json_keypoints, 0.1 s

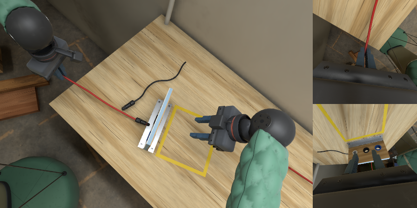R 830 80 152, -43 31 -85, -58 -82 0, 40. L 459 344 117, 1 -1 -100, -62 -79 0, 5. Camera 605 -6 717, 20 30 -93, 96 -24 13
{"right": {"points": [881.6, 43.2, 253.8, 847.0, 104.2, 151.9, 812.3, 55.3, 152.0]}, "left": {"points": [458.1, 345.1, 236.7, 451.6, 334.0, 116.8, 467.2, 354.0, 116.8]}}

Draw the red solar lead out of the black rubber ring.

{"right": {"points": [881.6, 42.8, 253.4, 846.9, 103.9, 151.6, 812.2, 55.0, 151.7]}, "left": {"points": [453.2, 354.8, 262.6, 454.3, 340.0, 143.1, 468.5, 354.2, 143.2]}}
